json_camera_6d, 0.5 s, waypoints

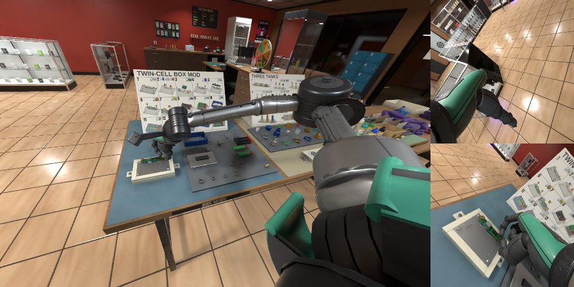R -188 49 526, -13 78 61, -60 -55 57, 0, tips 13 37 106, 24 55 108, 7 45 72, -9 41 65, -21 40 59. L -550 45 29, -9 81 59, 95 25 -20, 96, tips 15 12 123, 21 -106 124, 4 -106 125, -13 -107 122, -28 -104 102. Base. Head -40 30. Camera 400, 9 -81 -58
{"right": {"position": [-0.188, 0.049, 0.526], "rotation": [-0.787, 0.297, -0.541, -0.604, -0.553, 0.575], "gripper": 0.000, "thumb": [0.013, 0.037, 0.106], "index": [0.024, 0.055, 0.108], "middle": [0.007, 0.045, 0.072], "ring": [-0.009, 0.041, 0.065], "little": [-0.021, 0.040, 0.059]}, "left": {"position": [-0.550, 0.045, 0.029], "rotation": [0.306, -0.538, 0.786, 0.948, 0.250, -0.198], "gripper": 0.096, "thumb": [0.015, 0.012, 0.123], "index": [0.021, -0.106, 0.124], "middle": [0.004, -0.106, 0.125], "ring": [-0.013, -0.107, 0.122], "little": [-0.028, -0.104, 0.102]}, "base": [0.000, 0.000, 0.000], "head": [-0.704, 0.522]}

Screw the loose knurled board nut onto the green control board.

{"right": {"position": [-0.188, 0.050, 0.527], "rotation": [-0.787, 0.296, -0.541, -0.603, -0.552, 0.576], "gripper": 0.000, "thumb": [0.019, 0.038, 0.105], "index": [0.019, 0.053, 0.107], "middle": [0.007, 0.045, 0.071], "ring": [-0.009, 0.041, 0.065], "little": [-0.020, 0.040, 0.058]}, "left": {"position": [-0.551, 0.045, 0.029], "rotation": [0.306, -0.537, 0.786, 0.948, 0.250, -0.198], "gripper": 0.096, "thumb": [0.015, 0.012, 0.123], "index": [0.021, -0.106, 0.124], "middle": [0.004, -0.106, 0.125], "ring": [-0.013, -0.107, 0.122], "little": [-0.028, -0.104, 0.102]}, "base": [0.000, 0.000, 0.000], "head": [-0.703, 0.523]}
